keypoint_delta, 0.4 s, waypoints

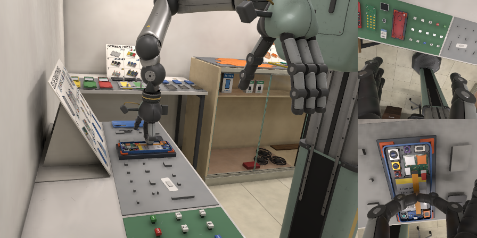R -70 386 931, -2 100 5, -30 -5 95, 0, tips 0 -9 130, 23 102 129, 0 6 132, -23 98 133. L 163 91 482, 0 100 0, -45 0 90, 126, tips 0 76 145, 23 -74 147, 0 -74 147, -23 -74 147. Base. Camera 1282, 3 30 95, 100 -9 0

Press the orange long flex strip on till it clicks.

R506509502502499495500499504t500515487i500493506m500474478r500495504 L500500500 B500500500
